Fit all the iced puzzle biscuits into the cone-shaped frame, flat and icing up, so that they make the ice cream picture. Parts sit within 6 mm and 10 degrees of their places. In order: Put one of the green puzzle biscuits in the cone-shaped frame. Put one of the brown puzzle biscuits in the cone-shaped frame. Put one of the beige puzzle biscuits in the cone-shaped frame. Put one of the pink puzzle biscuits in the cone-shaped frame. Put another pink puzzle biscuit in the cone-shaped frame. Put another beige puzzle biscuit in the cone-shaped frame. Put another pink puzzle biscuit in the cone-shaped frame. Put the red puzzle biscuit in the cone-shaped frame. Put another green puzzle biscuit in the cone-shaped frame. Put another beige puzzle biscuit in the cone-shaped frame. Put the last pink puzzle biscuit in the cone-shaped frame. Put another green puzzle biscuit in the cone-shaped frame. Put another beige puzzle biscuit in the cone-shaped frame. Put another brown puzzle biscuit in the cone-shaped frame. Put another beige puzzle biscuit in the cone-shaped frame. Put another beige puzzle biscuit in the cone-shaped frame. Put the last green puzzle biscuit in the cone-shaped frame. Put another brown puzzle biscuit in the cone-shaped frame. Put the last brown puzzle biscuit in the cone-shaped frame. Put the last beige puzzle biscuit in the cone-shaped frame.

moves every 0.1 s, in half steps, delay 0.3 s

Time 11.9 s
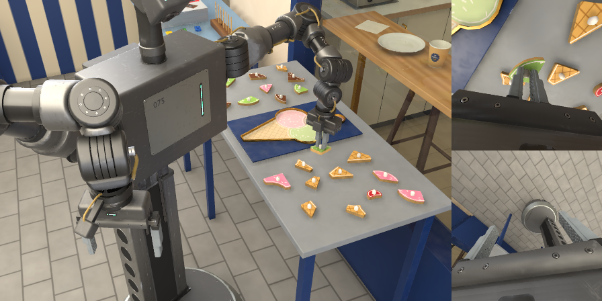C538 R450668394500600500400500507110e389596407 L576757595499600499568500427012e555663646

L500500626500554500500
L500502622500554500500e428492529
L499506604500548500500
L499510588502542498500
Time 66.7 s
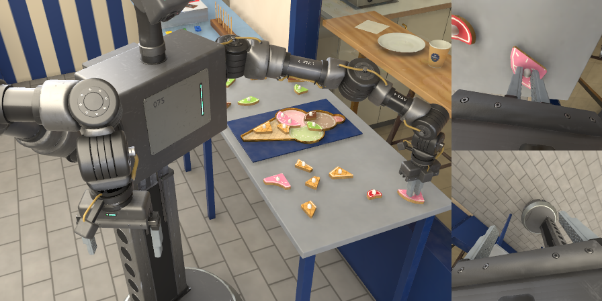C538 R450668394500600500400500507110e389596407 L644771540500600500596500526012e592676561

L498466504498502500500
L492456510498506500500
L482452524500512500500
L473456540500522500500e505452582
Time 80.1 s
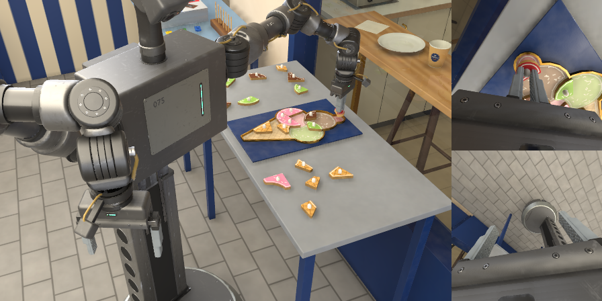C538 R450668394500600500400500507110e389596407 L604761653500600499437500423012e551660648

L500522500
L500526500
L500526500e506510492
L500522500e504512494
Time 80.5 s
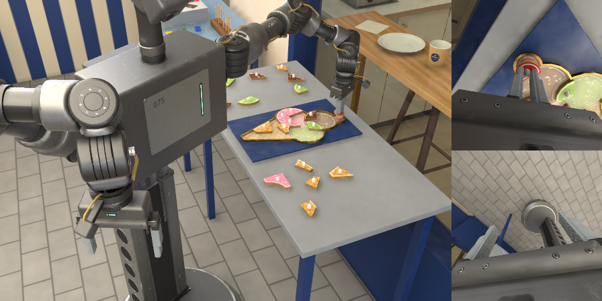C538 R450668394500600500400500507110e389596407 L604764653500600500437500423012e553661647

L500514500
L500506500
hold
hold
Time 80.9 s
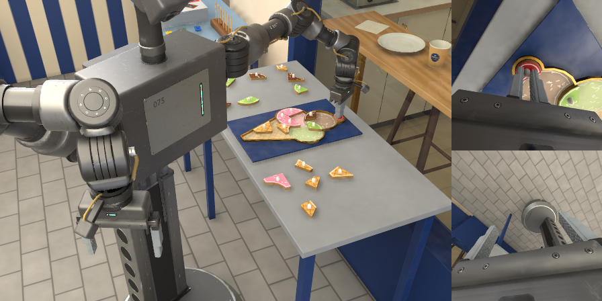C538 R450668394500600500400500507110e389596407 L604768653500600500437500423012e554663646

hold
L500502500500500500507
hold
hold
hold
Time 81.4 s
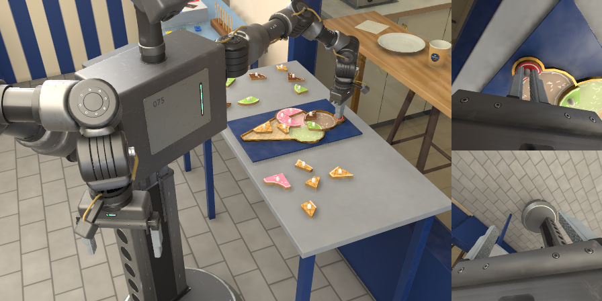C538 R450668394500600500400500507110e389596407 L604768653500600500437500423014e554663646

L500490500
L500472500
L496454502
L490442508
L480440518
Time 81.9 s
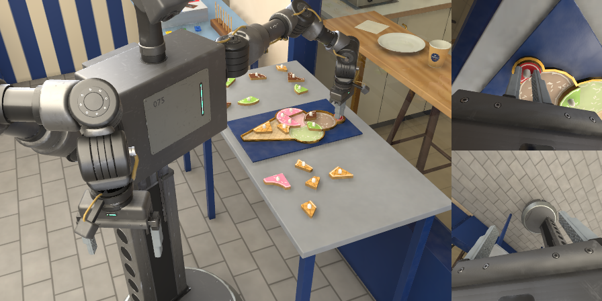C538 R450668394500600500400500507110e389596407 L605768653500600500437500423019e553662646

L466446530
L455458543
L449472551e446490529
L451484549
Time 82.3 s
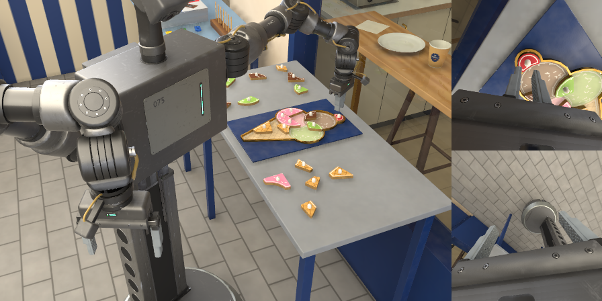C538 R450668394500600500400500507110e389596407 L602757655500600500437500423019e546659651

L460494539
L472498526
L484500516
L492500508
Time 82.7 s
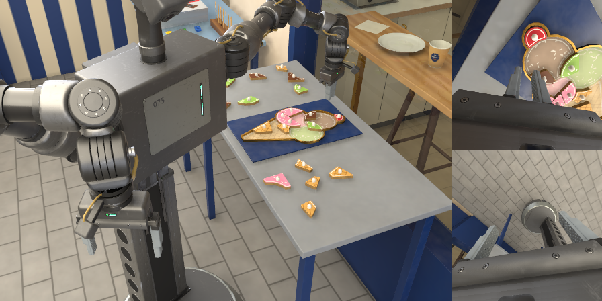C538 R450668394500600500400500507110e389596407 L593752664500600500437500423019e537657656

hold
hold
hold
B497500504
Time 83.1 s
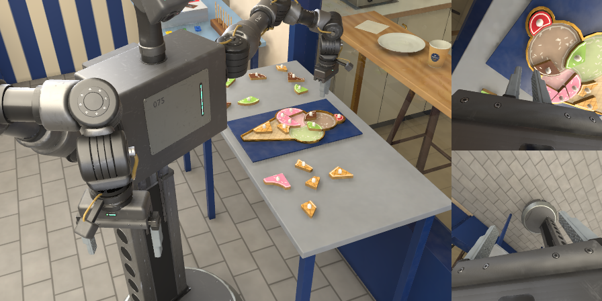C538 R450668394500600500400500507110e389596407 L590752667500600500437500423019e535657656

B490500515
B479499532
R496496506 L492500506 B468499549
R496494510 L490502510 B460498561
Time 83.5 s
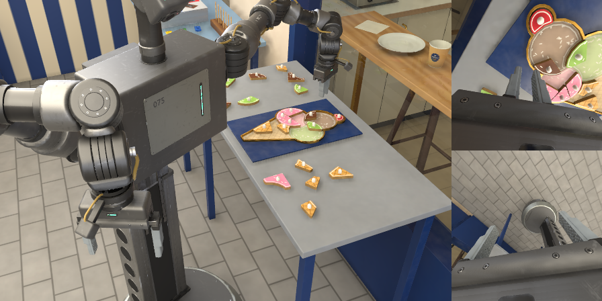C538 R452669395500600500400500505110e390596407 L587752670500600501438500422019e532657659

L490502510 B455497567
R498498504500498500500 L494500504498498498500 B453497570
R500502496 B455497566
L502496494500500500500 B461498558
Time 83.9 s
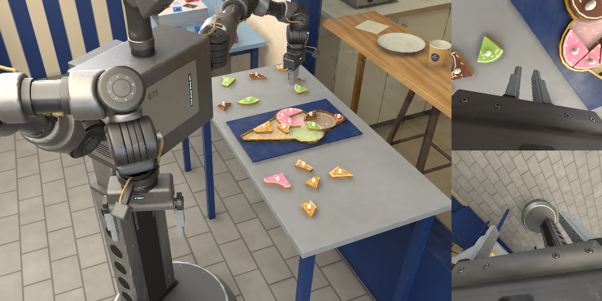C538 R463668410500600500401500489110e400596410 L549752703500600500452500412019e498657682

B468498548
R502502496 L506498496 B478499533
R504502496 B488499517
R504504494 L512500494
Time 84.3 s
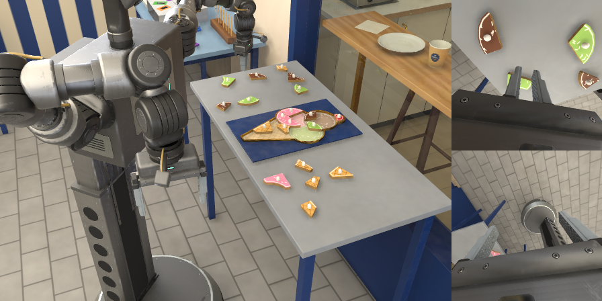C538 R470668426500600500404500470110e409596416 L503752730500600500469500405019e457657701

R504504494 L510498494
hold
R500500500500502500500
hold
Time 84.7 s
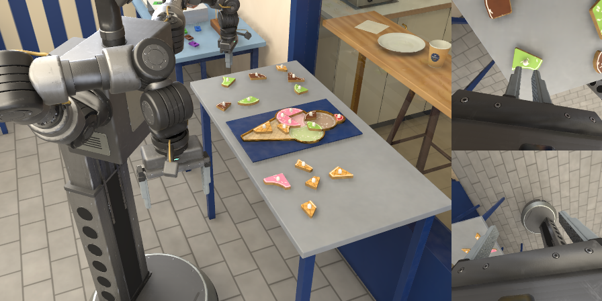C538 R471668428500600500405500468110e410596416 L497752733500600500471500404019e450657703

hold
hold
hold
hold
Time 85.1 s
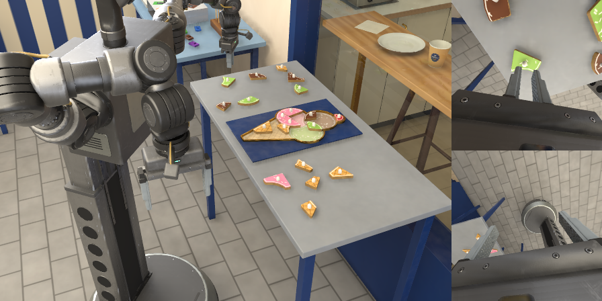C538 R471668429500600500405500468110e410596416 L496752733500600500471500404019e450657703

hold
L494504502500498500500
L488510504
L478520506500494500500
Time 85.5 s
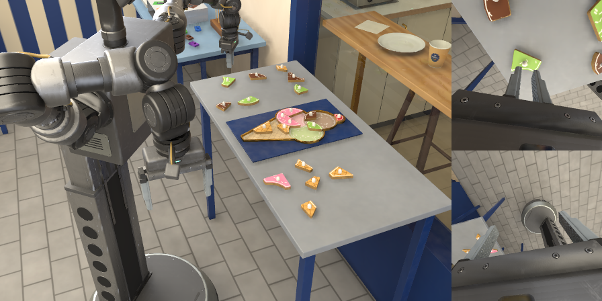C538 R472669428500600500405500468110e410596416 L497752733500600500471500404019e450657703

L470528508500490500500
L468528508500488500500
L472524508500490498500
L480514504
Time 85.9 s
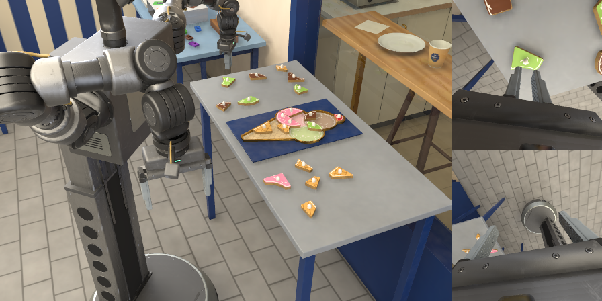C538 R471668428500600500405500468110e410596416 L493755734500600500475500403019e448658703

L488508502500498500500
hold
hold
L500500500
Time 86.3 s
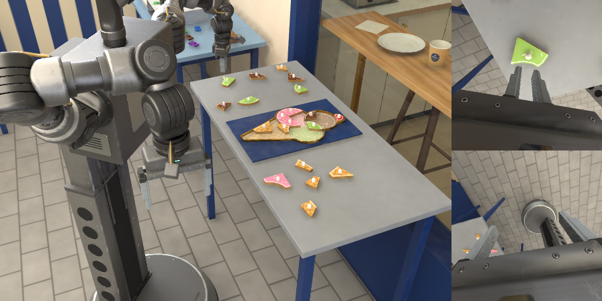C538 R471668428500600500405500468110e410596416 L489759735500600500479500402019e446659703

hold
hold
L504508498
L510518498
L518532498
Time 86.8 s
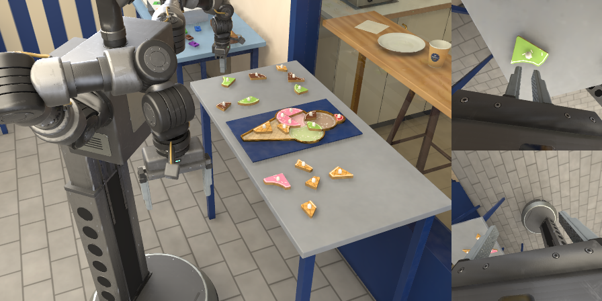C538 R471668428500600500405500468110e410596416 L489759736500600500479500402019e446659703

L520540498
L516542496e522530500
L510538498e516526498
L506528498
